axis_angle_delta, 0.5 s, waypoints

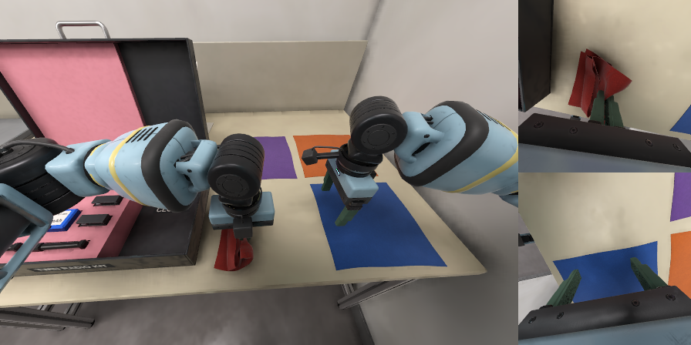R 461 -180 74, 0 1 -100, 100 6 0, 90. L 394 32 49, 1 2 -100, 9 -100 -1, 4. Base. Head 0 45. Camera 218 0 421, 71 0 -71, 0 -100 0

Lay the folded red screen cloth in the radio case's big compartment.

right position: 0.0 0.0 0.0
left position: 1.9 2.7 10.2; rotation: -0.50 0.16 -0.85 1.8; gripper: 0.0
base: 0.0 0.0 0.0
